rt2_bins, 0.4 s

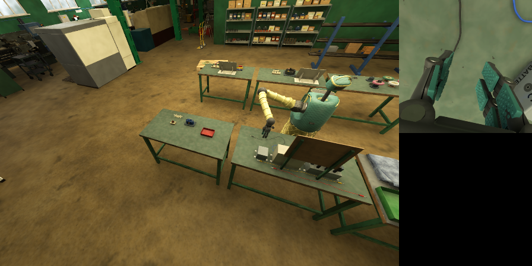R 626 -493 986, 1 -3 -100, 94 33 0, 48. Base. Camera 1986 -593 2300, -58 -37 -73, -47 88 -6

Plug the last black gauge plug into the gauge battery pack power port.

0 117 86 117 129 128 72 147 128 128 128
